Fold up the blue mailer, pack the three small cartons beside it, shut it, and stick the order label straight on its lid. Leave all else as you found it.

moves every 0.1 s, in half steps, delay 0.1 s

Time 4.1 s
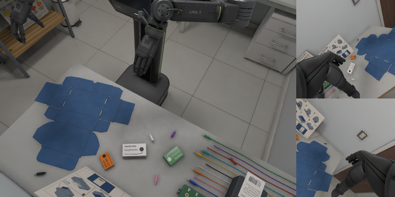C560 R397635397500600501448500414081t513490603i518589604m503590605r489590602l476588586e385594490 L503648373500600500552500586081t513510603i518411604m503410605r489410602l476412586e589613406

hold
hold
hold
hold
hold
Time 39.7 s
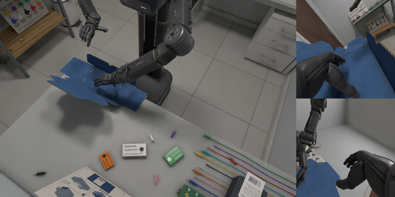C560 R429681437482531407521409465045t512510604i518569605m503568605r489569603l477570592e403686555 L452724401477596514597524493081t513510603i517412605m503411605r489410602l477413586e541640393

R479454488487504511500 L506500501505484507500
hold
hold
hold
hold
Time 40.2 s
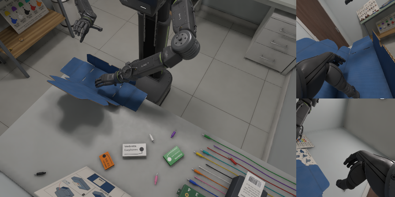C560 R426675435479525406525408470045t512510604i518569605m503568605r489569603l477570592e402686554 L452724401473595515596527500081t513510603i517412605m503411605r489410602l476413586e545644394

L502498501
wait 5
R518532513509498492500i500499500 L499502502496512495500
R530554520514496487500 L498502499493520492500
R515520511505498496500 L500500500498508496500
R484460491490502510500t500499500i500501500r500501500l500501500 L502498501505486503500
